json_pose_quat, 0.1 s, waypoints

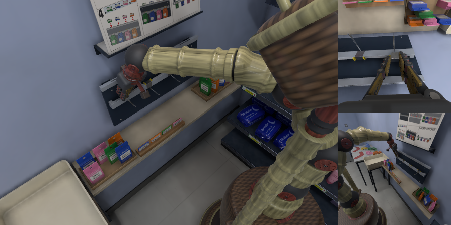R 510 469 298, 45 22 -86, -42 91 2, 25. Base. Camera -162 466 935, 62 -16 -77, -29 -96 -3
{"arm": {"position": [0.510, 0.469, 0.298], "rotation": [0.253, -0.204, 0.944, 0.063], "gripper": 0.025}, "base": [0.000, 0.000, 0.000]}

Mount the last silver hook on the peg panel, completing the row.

{"arm": {"rotation": [0.252, -0.204, 0.944, 0.063], "gripper": 0.036}}
